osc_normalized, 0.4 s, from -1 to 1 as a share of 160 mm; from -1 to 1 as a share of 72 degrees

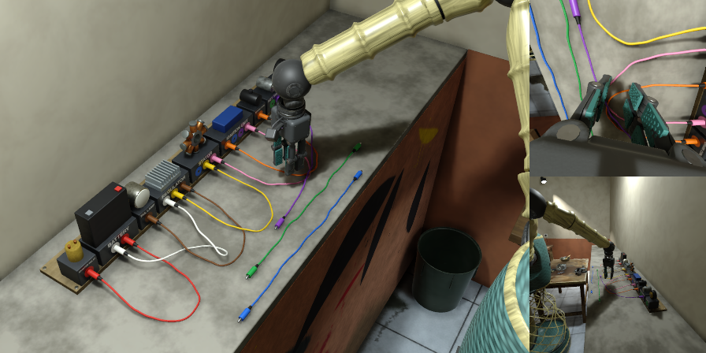R 661 -399 1093, 1 -1 -100, 86 -51 1, 32. Base. Camera 286 649 2053, 28 -68 -67, -92 -39 0

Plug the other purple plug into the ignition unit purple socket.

[-0.156, 0.546, -0.063, -0.001, 0.005, 0.291, 0.42, 0.000, 0.000, 0.000]
